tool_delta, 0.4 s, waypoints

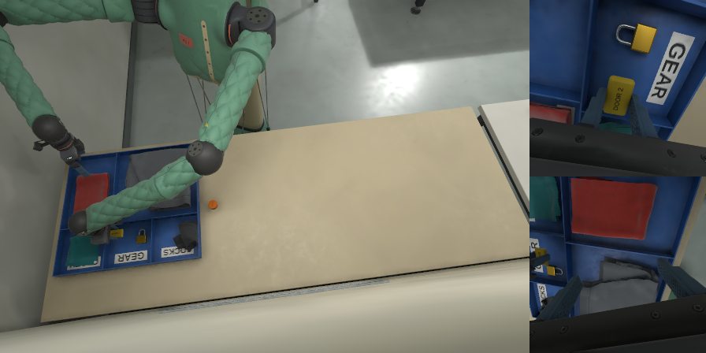R -747 991 467, -3 99 -14, -45 11 89, 110. L -655 1152 214, 0 100 1, 12 1 -99, 33. Base. Camera 1237, -2 93 37, 100 2 0

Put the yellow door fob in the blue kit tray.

R499500499 L494499508500500500495 B500500500
